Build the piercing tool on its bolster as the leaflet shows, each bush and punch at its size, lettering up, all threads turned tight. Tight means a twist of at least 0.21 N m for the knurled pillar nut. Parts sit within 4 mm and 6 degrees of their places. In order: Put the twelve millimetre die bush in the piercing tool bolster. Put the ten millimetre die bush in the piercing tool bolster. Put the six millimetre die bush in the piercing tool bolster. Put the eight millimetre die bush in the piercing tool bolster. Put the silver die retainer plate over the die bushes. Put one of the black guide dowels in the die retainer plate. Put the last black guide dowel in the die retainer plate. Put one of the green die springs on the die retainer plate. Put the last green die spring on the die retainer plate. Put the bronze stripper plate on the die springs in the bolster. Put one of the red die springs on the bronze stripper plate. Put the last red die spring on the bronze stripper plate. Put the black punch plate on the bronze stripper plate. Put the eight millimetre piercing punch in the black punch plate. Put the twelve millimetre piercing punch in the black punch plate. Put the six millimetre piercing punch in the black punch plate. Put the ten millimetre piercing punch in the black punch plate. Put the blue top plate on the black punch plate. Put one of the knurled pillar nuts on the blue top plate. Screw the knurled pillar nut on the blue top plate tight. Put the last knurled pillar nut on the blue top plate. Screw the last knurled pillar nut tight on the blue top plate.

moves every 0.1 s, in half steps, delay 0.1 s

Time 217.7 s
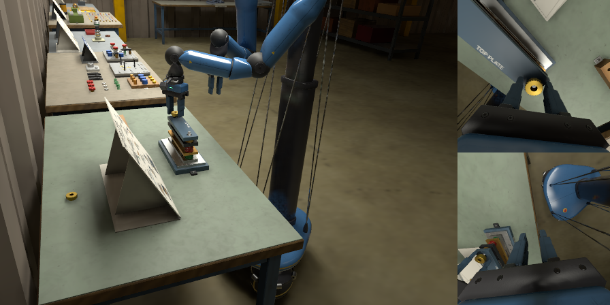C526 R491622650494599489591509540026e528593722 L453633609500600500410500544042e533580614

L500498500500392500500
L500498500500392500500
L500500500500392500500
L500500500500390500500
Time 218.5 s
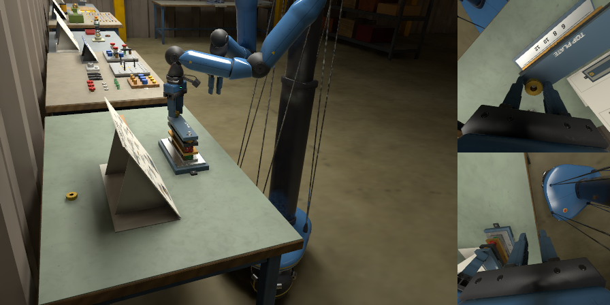C526 R491622650494599489591509540026e528593722 L454633609500600500465500406042e533580614

L500500500500392500500
L500500500500392500500
L500498500501392501500
L500498500501392501500
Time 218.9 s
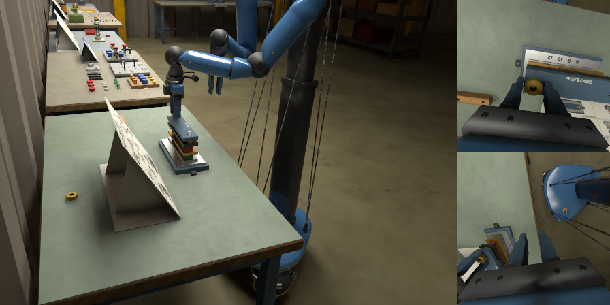C526 R491622650494599489591509540026e528593722 L453633609500600500545500411042e533580614

L500500500500390500500
L500500500500390500500
L500500500500392500500
L500500500500392500500
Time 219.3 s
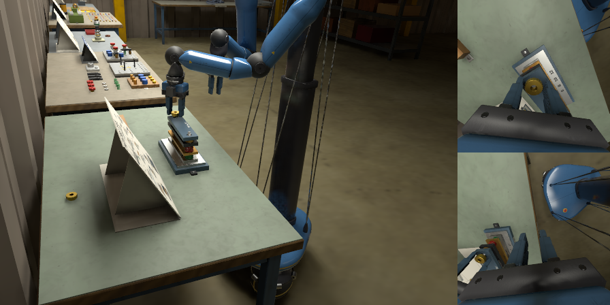C526 R491622650494599489591509540026e528593722 L453633609500600500597500474042e533580614

L500498500500392500500
L501498501500394500500
L501500501501396501500
L500502500501414501500
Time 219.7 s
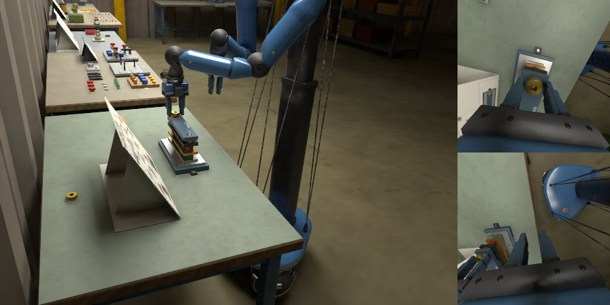C526 R491622650494599489591509540026e528593722 L453633609500600500585500553042e533580614

L501502499500440500500
L500502500500466500500
L500500500500488500500
L500500500
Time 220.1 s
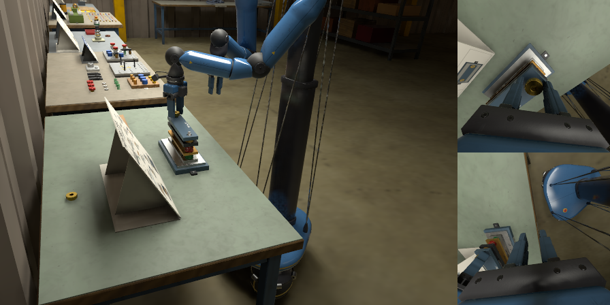C526 R491622650494599489591509540026e528593722 L453634609500600500549500587042e533580614

hold
L500500500500500500460
L500498500500500500460
L500498500500500500460
hold
L501500501500500500462
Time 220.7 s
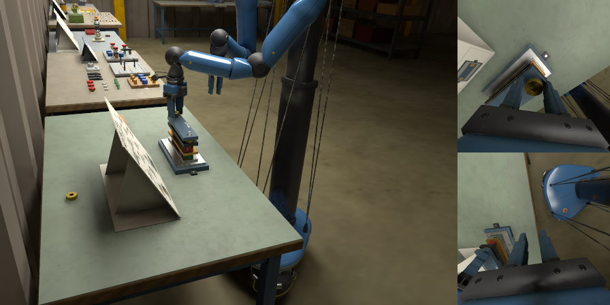C526 R491622650494599489591509540026e528593722 L453634609500600500549500587038e533580614

L500500500
L500500500500514500500
L500500500500542500500
L500500500500570500500
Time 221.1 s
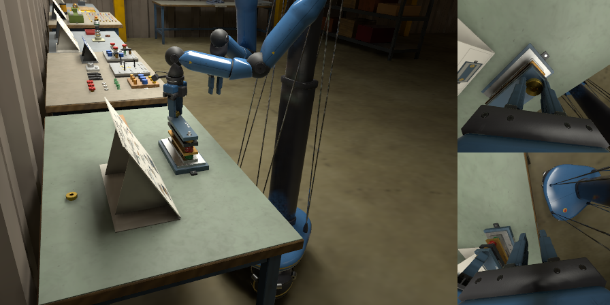C526 R491622650494599489591509540026e528593722 L453634609500600500552500585032e533580614

L500500500500592500500
L500500500500604500500
L500500500500608500500
L500500500500608500500
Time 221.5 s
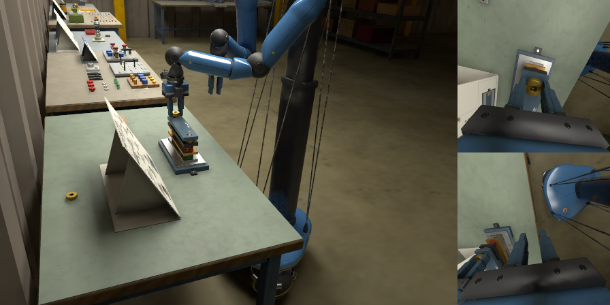C526 R491622650494599489591509540026e528593722 L453634609500600500593500536032e533580614

L500500500500608500500
L500500500500610500500
L500500500499610501500
L500500500499608501500
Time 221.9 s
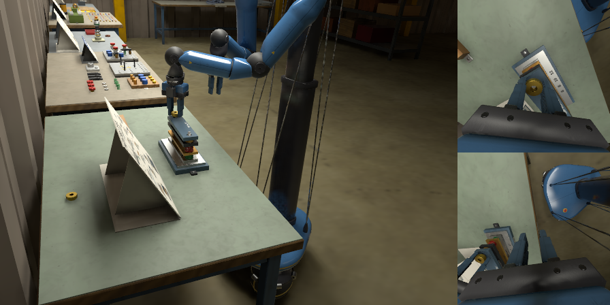C526 R491622650494599489591509540026e528593722 L453634609500600500589500455032e533580614

L500500500500608500500
L500498500500610500500
L500498500500610500500
L500498500500608500500
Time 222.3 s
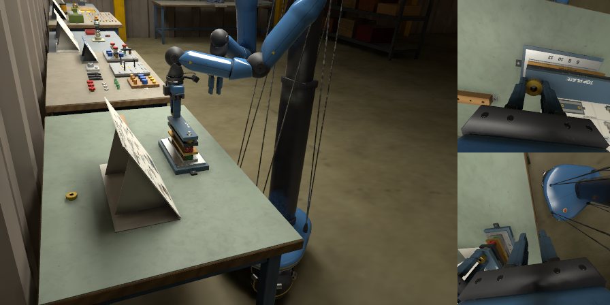C526 R491622650494599489591509540026e528593722 L453634609500600500526500403032e533580614

L500498500500608500500
L500498500500608500500
L500498500500610500500
L500498500500610500500
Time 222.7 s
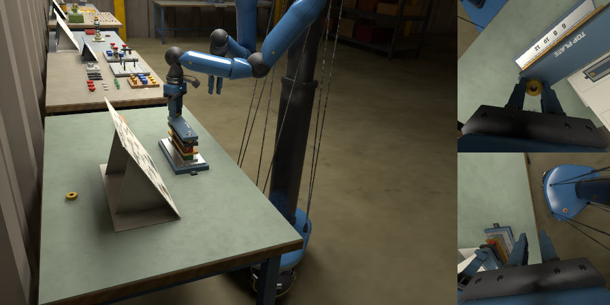C526 R491622650494599489591509540026e528593722 L453634609500600500446500416032e533580614

L500498500500608500500
L500498500500608500500
L500498500500610500500
L500498500500610500500
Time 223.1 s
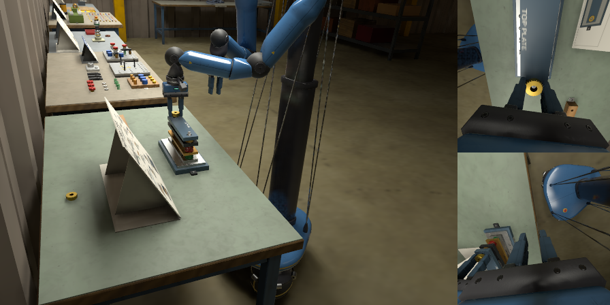C526 R491622650494599489591509540026e528593722 L453634609500600500401500483032e533580614

L500498500499608501500
L500498500500608500500
L500498500500608500500
L500498500500600500500
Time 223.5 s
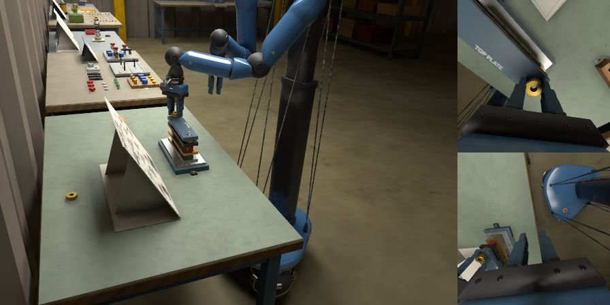C526 R491622650494599489591509540026e528593722 L453634609500600500421500562032e533580614

L500498500500582500500
L500498500501554501500
L500498500500524500500
hold
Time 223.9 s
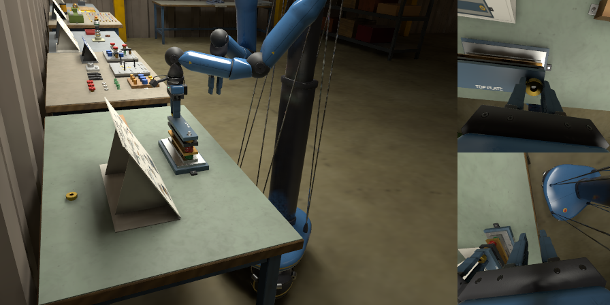C526 R491622650494599489591509540026e528593722 L453634609500600500471500596032e533580614

hold
L500496500500500500510
hold
hold
hold
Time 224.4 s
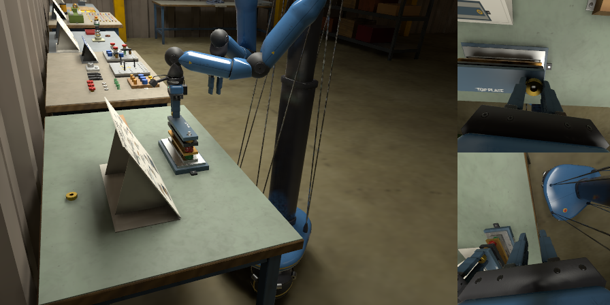C526 R491622650494599489591509540026e528593722 L453634609500600500474500596037e533580614

L503500500500492500500
L500502500500456500500
L500502500500418500500
L500500500500400500500
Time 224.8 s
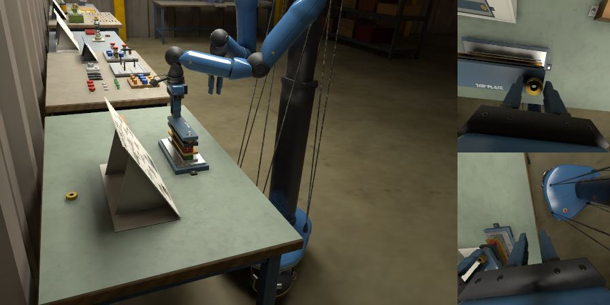C526 R491622650494599489591509540026e528593722 L453634609500600500460500592042e533580614

L501500501500394500500
L500498500500392500500
L500498500500392500500
L500500500500390500500
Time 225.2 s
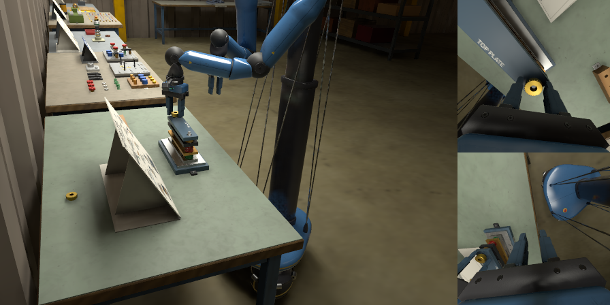C526 R491622650494599489591509540026e528593722 L453634609500600500407500536042e533580614

L500500500500390500500
L501500499500392500500
L501500499500392500500
L501500501500392500500
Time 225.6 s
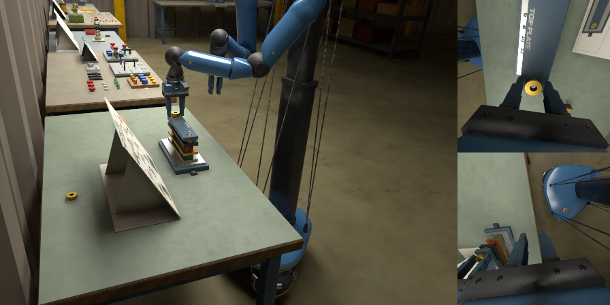C526 R491622650494599489591509540026e528593722 L453634609500600500411500454042e533580614

L501498501500392500500
L500498500500390500500
L500500500500390500500
L500500500501392501500
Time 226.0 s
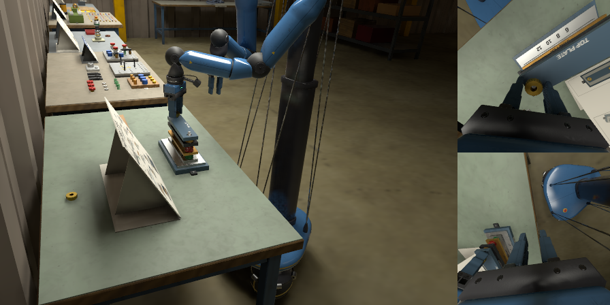C526 R491622650494599489591509540026e528593722 L454634609500600500474500403042e533580614

L500500500501392501500
L500498500501392499500
L500498500501392499500
L500500500500392500500
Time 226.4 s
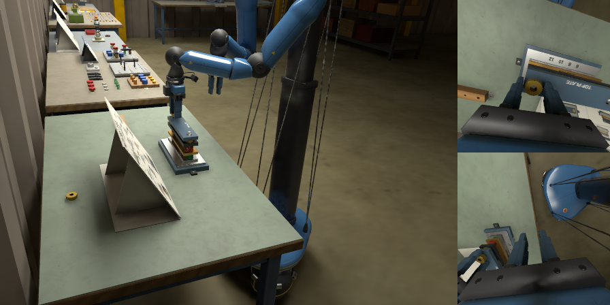C526 R491622650494599489591509540026e528593722 L453634609500600500554500416042e533580614

L500500500500392500500
L500500500500392500500
L500500500500390500500
L500500500500390500500
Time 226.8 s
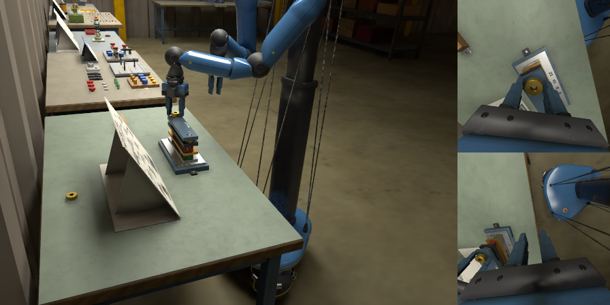C526 R491622650494599489591509540026e528593722 L453634609500600500599500483042e533580614

L500498500500392500500
L501498501500396500500
L501500501500404500500
L500502500500426500500
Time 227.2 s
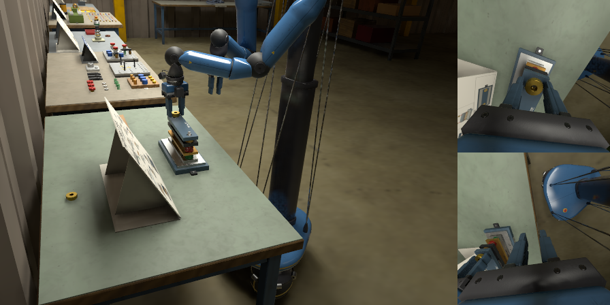C526 R491622650494599489591509540026e528593722 L453634609500600500579500561042e533580614

L500502500500454500500
L500500500500478500500
hold
hold
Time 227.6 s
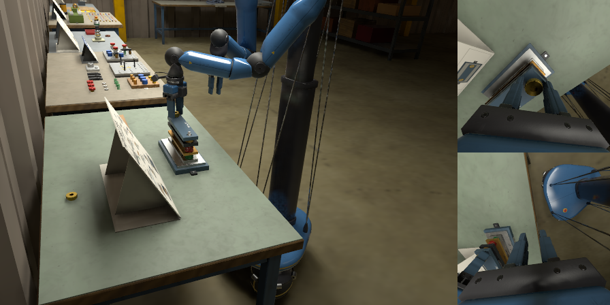C526 R491622650494599489591509540026e528593722 L453634609500600500549500587042e533580614

L500500500500500500460
L500500500500500500460
L500500500500500500460
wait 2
L500498500500500500467
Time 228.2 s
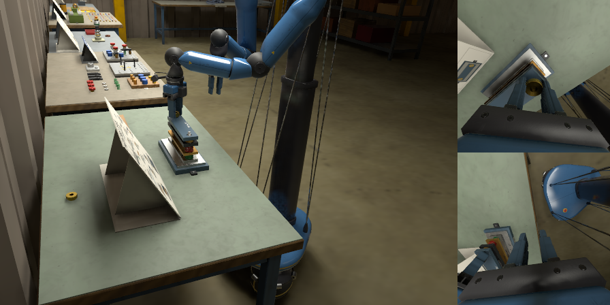C526 R491622650494599489591509540026e528593722 L453634609500600500549500587032e533580614

L500498500500504500500
L500498500500528500500
L500498500499554501500
L500498500499580501500
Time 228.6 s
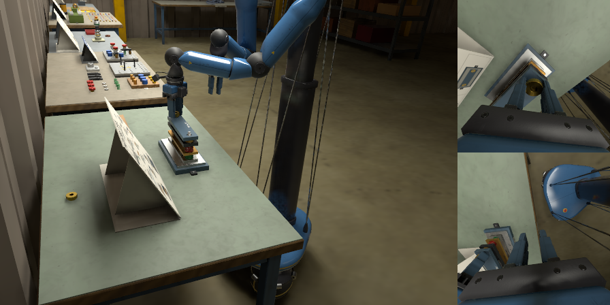C526 R491622650494599489591509540026e528593722 L453634609500600500562500579032e533580614

L500498500500600500500
L500498500500608500500
L500498500500608500500
L500498500500608500500
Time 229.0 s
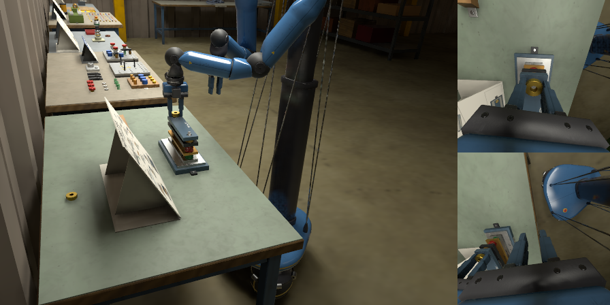C526 R491622650494599489591509540026e528593722 L453634609500600500599500515032e533580614

L500498500500610500500
L500498500500608500500
L500498500500608500500
L500498500500610500500
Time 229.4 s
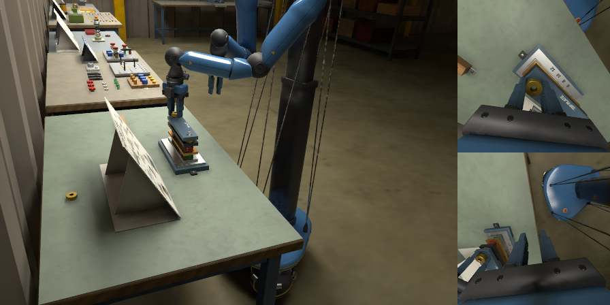C526 R491622650494599489591509540026e528593722 L453634609500600500578500437032e533580614

L500498500500610500500
L500498500500608500500
L500498500500608500500
L500498500500608500500
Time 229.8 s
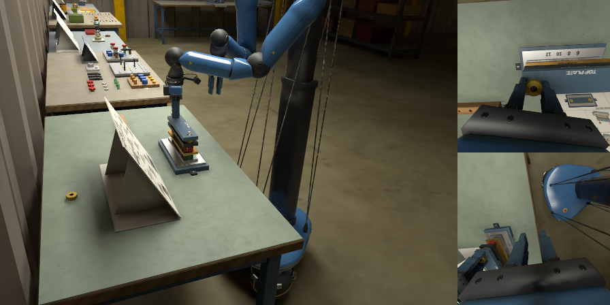C526 R491622650494599489591509540026e528593722 L453634609500600500506500400032e533580614

L500498500500608500500
L500498500500610500500
L500498500500610500500
L500498500500608500500
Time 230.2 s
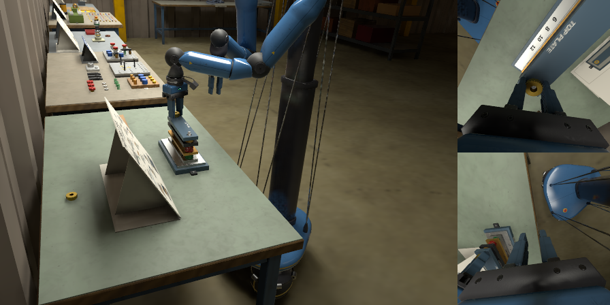C526 R491622650494599489591509540026e528593722 L453634609500600500430500429032e533580614

L500496500500608500500
L500496500500608500500
L500496500500610500500
L500496500500610500500
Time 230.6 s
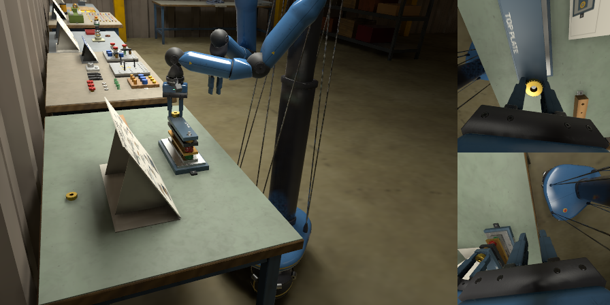C526 R491622650494599489591509540026e528593722 L453634609500600500400500504032e533580614

L500496500500608500500
L500496500500608500500
L500496500500606500500
L500496500500590500500
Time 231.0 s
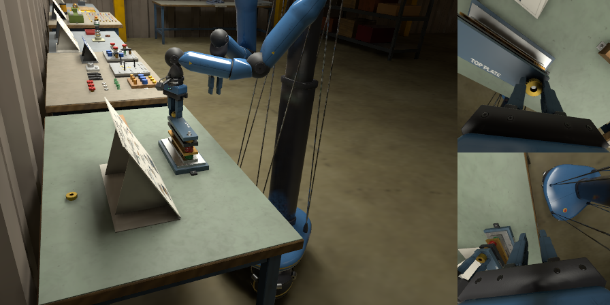C526 R491622650494599489591509540026e528593722 L453634609500600500435500576032e533580614

L500496500500568500500
L500496500500538500500
hold
hold
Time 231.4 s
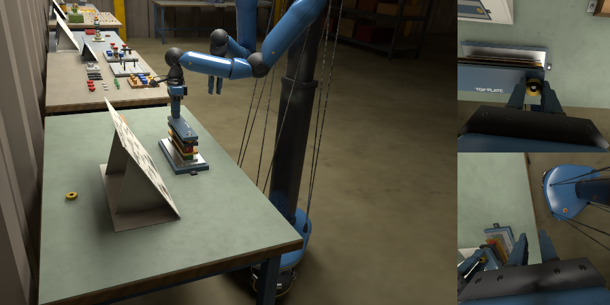C526 R491622650494599489591509540026e528593722 L453635609500600500473500596032e533580614

L500496500500500500510
hold
hold
hold
L503500500500492500500
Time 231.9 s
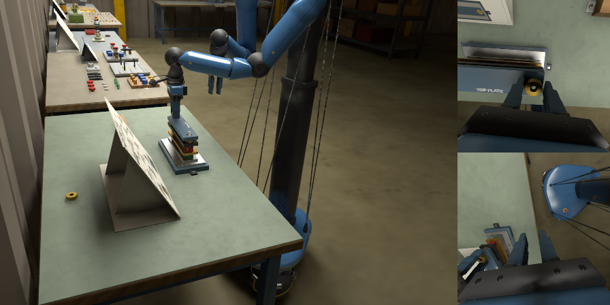C526 R491622650494599489591509540026e528593722 L453634609500600500473500596042e533580614

L503502500500458500500
L503502500500420500500
L500500500500400500500
L500498500500392500500
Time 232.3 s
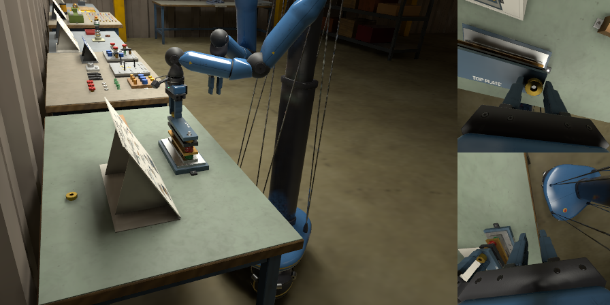C526 R491622650494599489591509540026e528593722 L453634609500600500444500583042e533580614

L500498500500392500500
L501500501500392500500
L501500501500390500500
L500500500500390500500
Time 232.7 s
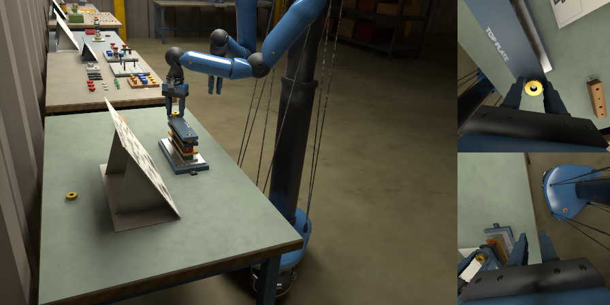C526 R491622650494599489591509540026e528593722 L453634609500600500401500515042e533580614

L500500500500392500500
L500498500500392500500
L500498500501392499500
L500500500501392501500
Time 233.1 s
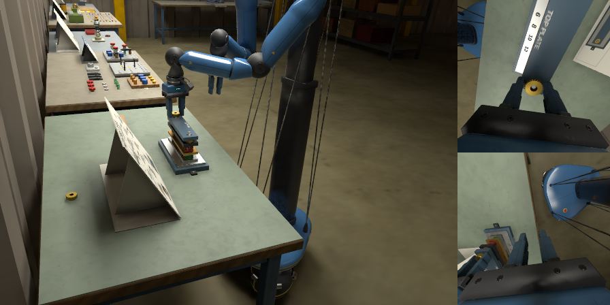C526 R491622650494599489591509540026e528593722 L453634609500600500423500436042e533580614

L500500500500390500500
L500500500500392500500
L500498500500392500500
L503500500500390500500
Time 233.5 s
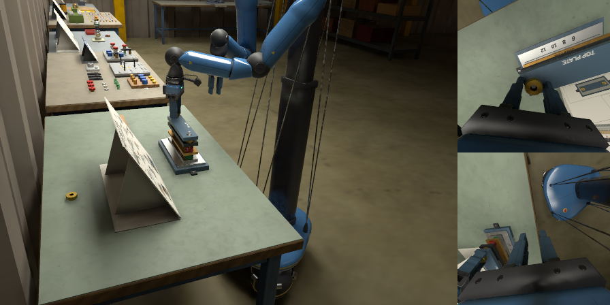C526 R491622650494599489591509540026e528593722 L453634609500600500495500400042e533580614

L500500500500392500500
L500500500501392501500
L500498500501392501500
L500500500501392499500
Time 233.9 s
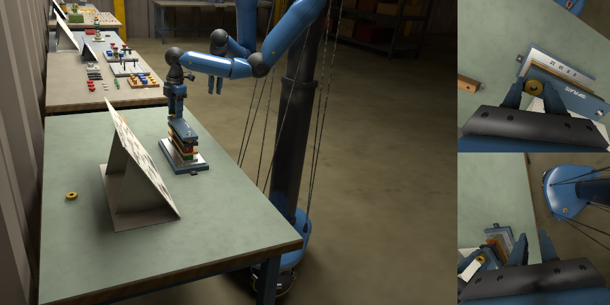C526 R491622650494599489591509540026e528593722 L453634609500600500571500429042e533580614

L500500500500392500500
L500498500500390500500
L501498501500390500500
L500500500500392500500
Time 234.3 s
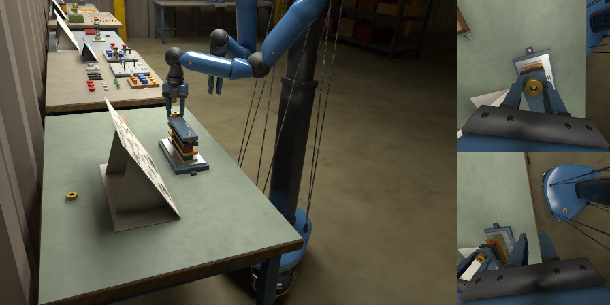C526 R491622650494599489591509540026e528593722 L453634609500600500600500505042e533580614

L500500500500396500500
L500500500500404500500
L500500500500426500500
L500502500500454500500
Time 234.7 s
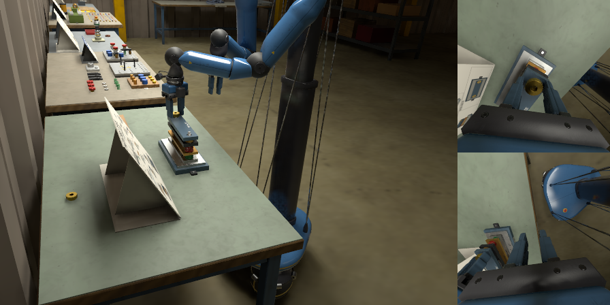C526 R491622650494599489591509540026e528593722 L453634609500600500567500575042e533580614

L500502500500478500500
hold
hold
L501498501500500500460
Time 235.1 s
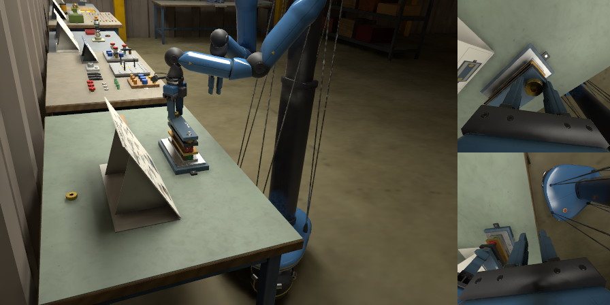C526 R491622650494599489591509540026e528593722 L453635609500600500549500587042e533580614

L501498501500500500460
L501500499500500500460
L501500499500500500467
L500500500500504500500
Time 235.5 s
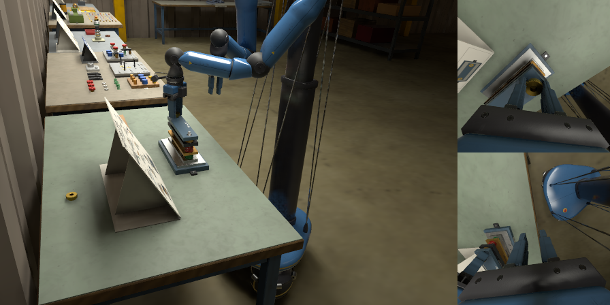C526 R491622650494599489591509540026e528593722 L453634609500600500548500587032e533580614

L500500500500528500500
L500500500500556500500
L500500500500582500500
L500500500500600500500
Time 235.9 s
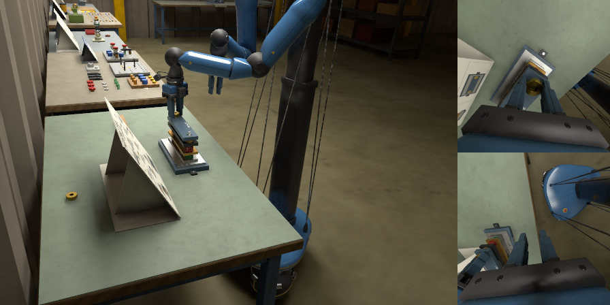C526 R491622650494599489591509540026e528593722 L453634609500600500572500569032e533580614

L500500500500606500500
L501500499500608500500
L500500500500610500500
L500500500500610500500
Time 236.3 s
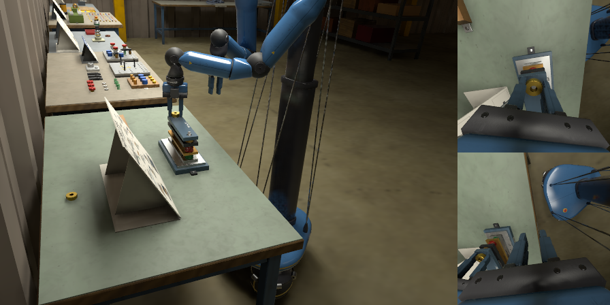C526 R491622650494599489591509540026e528593722 L453634609500600500600500495032e533580614

L500500500500608500500
L500500500500608500500
L500500500500608500500
L500500500500608500500
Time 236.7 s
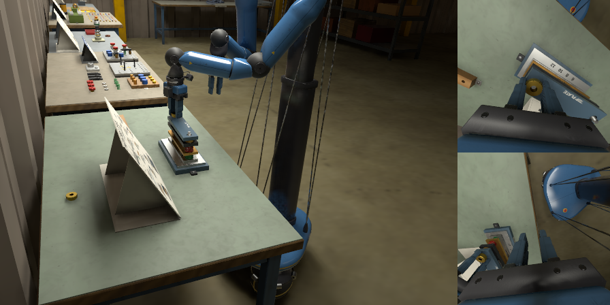C526 R491622650494599489591509540026e528593722 L453634609500600500563500423032e533580614

L500500500500610500500
L500500500500610500500
L500498500500608500500
L500498500500608500500
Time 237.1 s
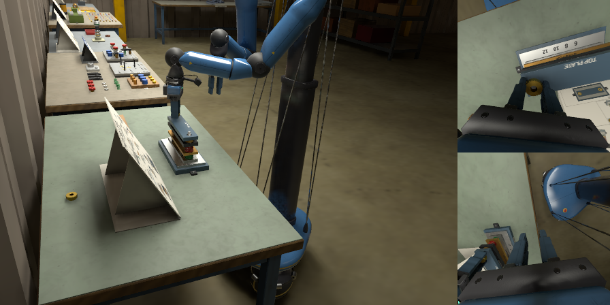C526 R491622650494599489591509540026e528593722 L453635609500600500485500401032e533580614

L500498500500608500500
L500498500500610500500
L500498500500610500500
L500498500500608500500
